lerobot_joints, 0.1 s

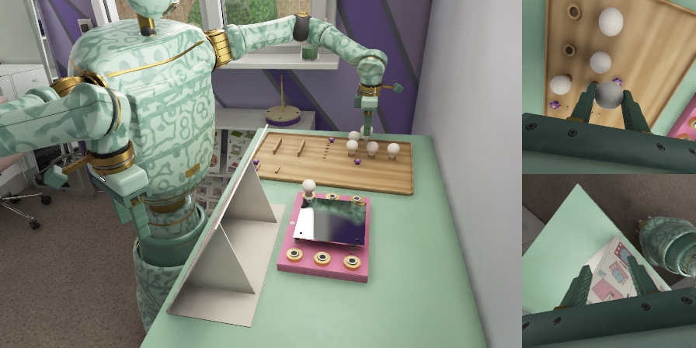R joints 140 77 -117 120 -117 120 101, 395 -373 281, 0 0 -100, -98 17 0, 53. L joints 111 65 -118 85 -108 86 13, 512 453 124, 1 -1 -100, 34 -94 2, 38. Torso joints 278. Base. Camera 891 -659 700, -50 68 -54, 83 56 -7
{"right_j1.pos": 140.3, "right_j2.pos": 77.2, "right_j3.pos": -116.6, "right_j4.pos": 119.8, "right_j5.pos": -117.0, "right_j6.pos": 119.7, "right_j7.pos": 100.6, "right_grip.pos": 48, "left_j1.pos": 111.4, "left_j2.pos": 64.9, "left_j3.pos": -118.1, "left_j4.pos": 85.0, "left_j5.pos": -107.7, "left_j6.pos": 85.5, "left_j7.pos": 13.1, "left_grip.pos": 34, "t1.pos": 278.1, "forward.pos": 0.0, "left.pos": 0.0, "turn_left.pos": 0.0}

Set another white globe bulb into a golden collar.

{"right_j1.pos": 140.3, "right_j2.pos": 77.3, "right_j3.pos": -116.6, "right_j4.pos": 119.9, "right_j5.pos": -117.0, "right_j6.pos": 119.7, "right_j7.pos": 100.6, "right_grip.pos": 48, "left_j1.pos": 109.3, "left_j2.pos": 61.3, "left_j3.pos": -114.6, "left_j4.pos": 91.4, "left_j5.pos": -110.5, "left_j6.pos": 86.4, "left_j7.pos": 47.8, "left_grip.pos": 26, "t1.pos": 278.0, "forward.pos": 0.2, "left.pos": -0.1, "turn_left.pos": 0.0}
